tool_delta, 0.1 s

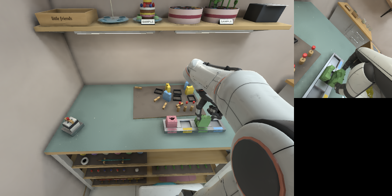R 313 509 424, -5 99 -14, 100 6 4, 30, tips 22 32 176, 21 101 178, 9 64 90, -15 60 80, -31 59 73. Base. Camera 621, 0 66 75, 100 0 0

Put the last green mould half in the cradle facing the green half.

R504506503498500501485t501517496i503482496m500499500r500500500l501500500 B500500500
